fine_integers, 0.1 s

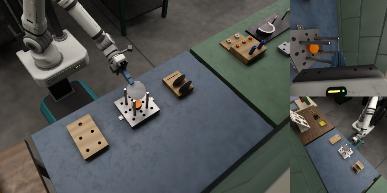R 610 191 190, 94 -8 -34, 34 -3 94, 1. Base. Camera 1067 -144 960, -39 37 -84, 65 76 2
60985,19098,18960,15095,13817,9722,118,0,0,0

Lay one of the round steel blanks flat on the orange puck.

60909,19181,14582,14733,13480,9997,12,1,0,0
